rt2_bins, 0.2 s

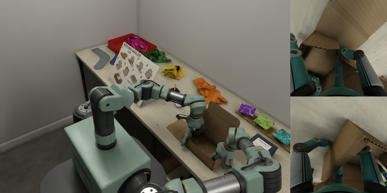R 584 -136 20, 7 18 -98, 0 98 18, 26, tips 0 -38 140, 8 8 135, -11 9 133. L 591 59 38, 10 -1 -100, 38 93 3, 67, tips 0 7 145, 88 -62 132, -9 -5 146. Base. Camera -149 -433 984, 48 61 -63, 80 -60 3

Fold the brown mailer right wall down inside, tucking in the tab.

0 128 128 128 128 128 128 244 128 142 118 118 122 115 140 121 116 128 128 128 128 128 128 162 128 128 128 128 128 128 128 128 128 128 128 128
